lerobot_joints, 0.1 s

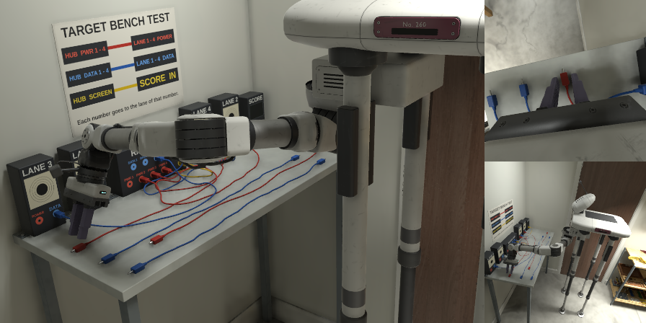R joints -81 102 101 93 -75 -84 -103, 683 422 894, 0 44 -90, 100 0 0, 25. Torso joints 611. Base. Camera -333 999 1450, 61 -71 -35, -77 -63 -7
{"j1.pos": -81.4, "j2.pos": 101.6, "j3.pos": 100.9, "j4.pos": 92.7, "j5.pos": -75.3, "j6.pos": -83.9, "j7.pos": -103.3, "grip.pos": 23, "t1.pos": 610.7, "forward.pos": 0.0, "left.pos": 0.0, "turn_left.pos": 0.0}

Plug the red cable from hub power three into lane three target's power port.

{"j1.pos": -81.3, "j2.pos": 101.4, "j3.pos": 101.0, "j4.pos": 92.5, "j5.pos": -75.4, "j6.pos": -84.7, "j7.pos": -104.9, "grip.pos": 23, "t1.pos": 610.7, "forward.pos": 0.0, "left.pos": 0.0, "turn_left.pos": 0.0}
